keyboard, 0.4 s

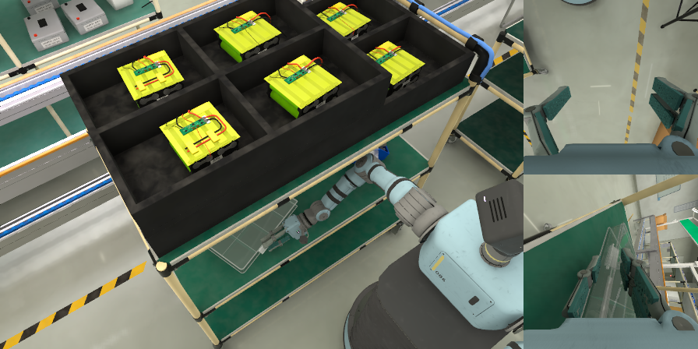R -50 1372 620, -84 39 -39, -46 -88 11, 33. L 171 1298 -94, 0 100 0, 54 0 -84, 120. Camera 2032, -5 82 57, 100 6 0

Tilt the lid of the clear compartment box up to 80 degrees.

R> z3
